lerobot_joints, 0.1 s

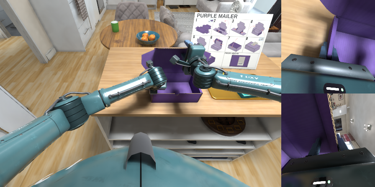R joints 73 49 -92 108 -15 -59 10, 627 -196 1072, 100 3 -10, 10 -1 100, 49. L joints 56 -1 -72 69 22 -79 65, 574 -55 881, 55 1 -84, 1 -100 -1, 9. Torso joints 442. Base. Head 0 49. Camera 107 0 1367, 66 0 -75, 0 -100 0
{"right_j1.pos": 73.2, "right_j2.pos": 48.6, "right_j3.pos": -92.4, "right_j4.pos": 107.7, "right_j5.pos": -15.4, "right_j6.pos": -58.9, "right_j7.pos": 10.2, "right_grip.pos": 44, "left_j1.pos": 56.4, "left_j2.pos": -1.3, "left_j3.pos": -71.5, "left_j4.pos": 68.6, "left_j5.pos": 21.8, "left_j6.pos": -79.2, "left_j7.pos": 65.4, "left_grip.pos": 9, "t1.pos": 442.2, "forward.pos": 0.0, "left.pos": 0.0, "turn_left.pos": 0.0, "pan.pos": 0.1, "tilt.pos": 48.6}

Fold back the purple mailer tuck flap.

{"right_j1.pos": 76.7, "right_j2.pos": 53.0, "right_j3.pos": -91.7, "right_j4.pos": 118.2, "right_j5.pos": -3.5, "right_j6.pos": -63.9, "right_j7.pos": 2.8, "right_grip.pos": 45, "left_j1.pos": 55.6, "left_j2.pos": -1.0, "left_j3.pos": -72.7, "left_j4.pos": 68.6, "left_j5.pos": 20.1, "left_j6.pos": -78.1, "left_j7.pos": 66.4, "left_grip.pos": 6, "t1.pos": 441.6, "forward.pos": 0.1, "left.pos": 0.0, "turn_left.pos": 0.0, "pan.pos": 0.2, "tilt.pos": 48.6}
